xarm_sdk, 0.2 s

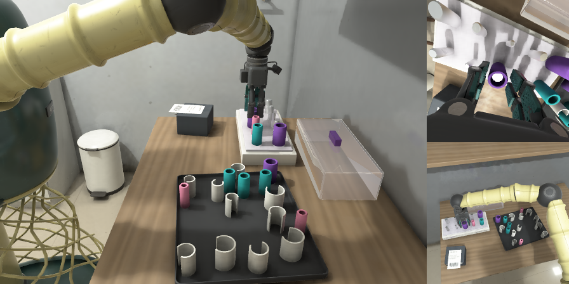R 790 81 113, -1 1 -100, -9 -100 -1, 45. Base. Camera 488 -894 526, 15 87 -47, 99 -17 0
arm.set_servo_cartesian([790.2, 81.5, 113.2, -179.7, 0.3, -5.4])
arm.set_gripper_position(345)
base.move(0.0, 0.0, 0.0)

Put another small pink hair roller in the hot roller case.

arm.set_servo_cartesian([790.3, 80.3, 129.7, -179.7, 0.3, -5.5])
